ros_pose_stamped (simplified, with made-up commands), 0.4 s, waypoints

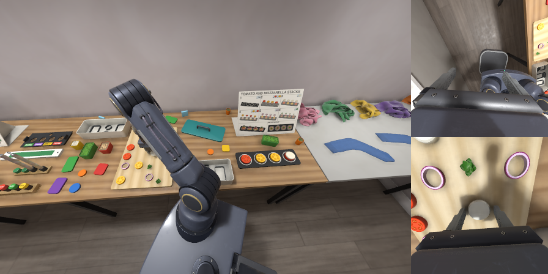R 450 -392 795, 0 0 -100, -93 -36 0, 66. L 335 271 1249, 0 0 -100, 0 -100 0, 110. Base. Head -70 52. Camera -2 -71 1523, 21 -58 -79, -94 -34 0
right_pose: {position: {x: 0.4498, y: -0.3922, z: 0.7947}, orientation: {x: -0.824, y: 0.567, z: 0.000, w: 0.000}}
right_gripper: {position: 0.0656}
left_pose: {position: {x: 0.3351, y: 0.2706, z: 1.2486}, orientation: {x: -1.000, y: 0.000, z: 0.001, w: 0.000}}
left_gripper: {position: 0.1100}
base: {forward: 0.0000, left: 0.0000, turn_left: 0.000}
head: {pan: -1.224, tilt: 0.907}

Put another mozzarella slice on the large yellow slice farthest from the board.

right_pose: {position: {x: 0.4503, y: -0.3912, z: 0.7904}, orientation: {x: -0.824, y: 0.566, z: 0.000, w: 0.001}}
right_gripper: {position: 0.0606}
left_pose: {position: {x: 0.3349, y: 0.2708, z: 1.2486}, orientation: {x: -1.000, y: 0.000, z: 0.001, w: 0.000}}
base: {forward: 0.0000, left: 0.0001, turn_left: 0.000}
head: {pan: -1.222, tilt: 0.906}
